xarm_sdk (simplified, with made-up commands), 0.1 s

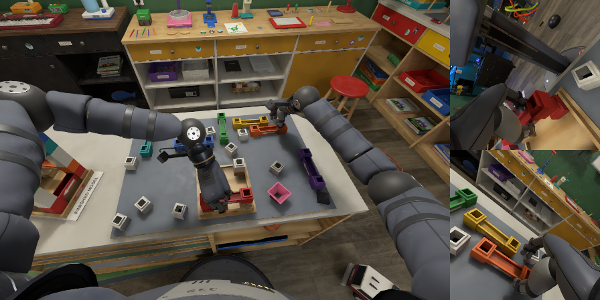R 689 -169 70, 0 0 -100, 98 19 0, 47, tips 15 16 125, 24 77 126, 7 78 126, -10 40 66, -22 39 59. L 337 31 83, 8 -36 -93, 98 21 0, 22, tips 15 -26 124, 24 -63 126, 6 -64 125, -10 -43 56, -22 -42 51. Base. Head 4 53. Camera 124 5 609, 60 4 -80, 7 -100 0
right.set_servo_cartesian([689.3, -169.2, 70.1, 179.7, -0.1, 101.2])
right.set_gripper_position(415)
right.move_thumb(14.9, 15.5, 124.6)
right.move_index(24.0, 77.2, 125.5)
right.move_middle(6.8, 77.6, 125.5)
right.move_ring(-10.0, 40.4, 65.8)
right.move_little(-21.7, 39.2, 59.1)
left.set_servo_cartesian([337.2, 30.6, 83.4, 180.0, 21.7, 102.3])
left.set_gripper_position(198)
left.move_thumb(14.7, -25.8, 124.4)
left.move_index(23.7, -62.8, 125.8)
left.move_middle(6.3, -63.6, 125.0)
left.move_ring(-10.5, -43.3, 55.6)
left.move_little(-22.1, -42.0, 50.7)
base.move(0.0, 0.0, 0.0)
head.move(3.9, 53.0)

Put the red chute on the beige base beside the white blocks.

right.set_servo_cartesian([689.2, -169.2, 70.1, 179.7, -0.1, 101.2])
right.set_gripper_position(335)
right.move_thumb(14.9, 19.7, 124.6)
right.move_index(24.0, 73.1, 125.5)
right.move_middle(6.8, 72.6, 125.5)
right.move_ring(-10.0, 40.4, 65.4)
right.move_little(-21.2, 39.0, 58.7)
left.set_servo_cartesian([337.2, 30.7, 83.7, 180.0, 21.7, 102.3])
left.set_gripper_position(66)
left.move_thumb(17.8, -50.5, 116.5)
left.move_index(21.7, -49.4, 120.7)
left.move_middle(5.5, -52.3, 120.0)
left.move_ring(-10.7, -43.6, 55.5)
left.move_little(-21.7, -42.0, 50.7)
head.move(3.7, 53.0)
